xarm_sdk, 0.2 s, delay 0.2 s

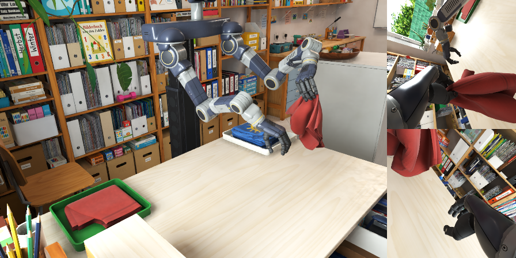R 618 -152 181, 12 7 -99, 89 44 14, 30, tips 15 24 124, 21 69 125, 4 69 126, -13 70 122, -28 71 109. L 604 92 333, 40 -1 -91, 3 100 0, 0, tips 16 -38 125, 22 -53 126, 3 -50 125, -13 -47 121, -27 -49 109. Base. Camera 1174 -1084 717, -69 62 -38, 68 73 -5
right.set_servo_cartesian([617.7, -152.1, 181.3, 172.1, -0.6, 116.7])
right.set_gripper_position(267)
right.move_thumb(15.2, 24.3, 124.3)
right.move_index(20.8, 69.4, 125.0)
right.move_middle(4.3, 69.3, 125.6)
right.move_ring(-13.0, 70.2, 121.8)
right.move_little(-27.6, 71.5, 109.2)
left.set_servo_cartesian([604.4, 92.4, 332.7, -179.9, 23.8, 178.3])
left.set_gripper_position(0)
left.move_thumb(16.3, -38.3, 125.1)
left.move_index(22.4, -53.4, 126.5)
left.move_middle(2.6, -50.4, 125.2)
left.move_ring(-12.7, -46.7, 121.2)
left.move_little(-27.1, -48.8, 108.7)
base.move(0.0, 0.0, 0.0)

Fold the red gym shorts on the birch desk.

right.set_servo_cartesian([620.4, -151.6, 180.5, 172.2, -0.6, 116.7])
right.set_gripper_position(264)
right.move_thumb(15.1, 23.9, 124.4)
right.move_index(20.8, 69.2, 125.0)
right.move_middle(4.4, 70.1, 125.7)
right.move_ring(-13.0, 70.2, 121.7)
right.move_little(-27.5, 71.5, 109.2)
left.set_servo_cartesian([607.4, 92.9, 332.2, -179.9, 23.6, 178.3])
left.move_thumb(19.0, -73.5, 107.4)
left.move_index(18.7, -31.4, 116.3)
left.move_middle(4.3, -41.6, 120.0)
left.move_ring(-12.7, -46.5, 121.1)
left.move_little(-27.0, -48.7, 108.7)
base.move(-13.0, -19.4, -0.2)
